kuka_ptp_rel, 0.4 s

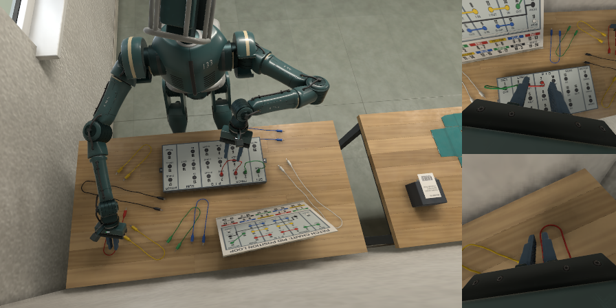R joints 65 36 -72 46 51 -41 34, 717 -399 36, 64 -15 -75, -23 -97 0, 14. L joints 102 48 -85 124 79 -81 58, 447 125 274, 47 -17 -87, -35 -94 -1, 38. Torso joints 370. Base. Camera 782 43 1243, -33 8 -94, 11 99 4

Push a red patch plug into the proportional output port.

R: PTP_REL {A1 -0.69, A2 -0.84, A3 0.13, A4 -1.61, A5 -0.03, A6 1.20, A7 -0.45}
